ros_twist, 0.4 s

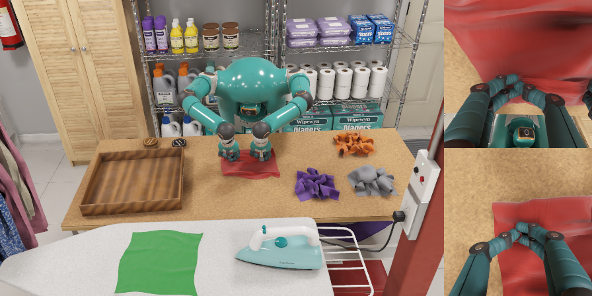R 538 -111 23, -44 1 -90, 4 100 0, 0, tips 0 -6 143, 12 5 144, -12 6 145. L 545 29 25, -42 2 -91, -3 -100 0, 0, tips 0 2 141, 12 -7 145, -12 -1 143. Base. Camera 1967 -32 1102, -81 -6 -58, -4 100 -5

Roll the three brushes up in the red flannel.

right_twist: {linear: {x: -0.023, y: 0.001, z: 0.001}, angular: {x: 0.00, y: 0.00, z: 0.00}}
right_gripper: {position: 0.000}
right_thumb: {thumb_x: 0.000, thumb_y: 0.000, thumb_z: 0.000}
right_index: {index_x: 0.000, index_y: 0.000, index_z: 0.000}
right_middle: {middle_x: 0.000, middle_y: 0.000, middle_z: 0.000}
left_twist: {linear: {x: -0.025, y: 0.001, z: 0.000}, angular: {x: 0.00, y: 0.00, z: 0.00}}
left_gripper: {position: 0.000}
left_thumb: {thumb_x: 0.000, thumb_y: 0.000, thumb_z: 0.000}
left_index: {index_x: 0.000, index_y: 0.000, index_z: 0.000}
left_middle: {middle_x: 0.000, middle_y: 0.000, middle_z: 0.000}
cmd_vel: {linear: {x: 0.000, y: 0.000}, angular: {z: 0.000}}
